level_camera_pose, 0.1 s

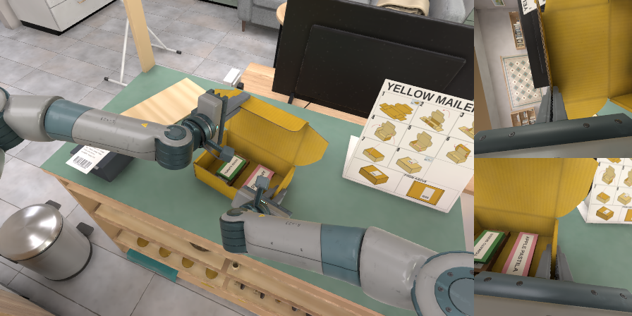R 142 646 380, 46 58 68, 83 0 -56, 9. L 35 462 547, 55 20 81, -11 98 -17, 2. Base. Camera 1490, 3 79 61, 100 -4 0
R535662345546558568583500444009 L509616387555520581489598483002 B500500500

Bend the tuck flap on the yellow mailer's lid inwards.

R535661345546557568583500445000 L503615378554526580486597478000
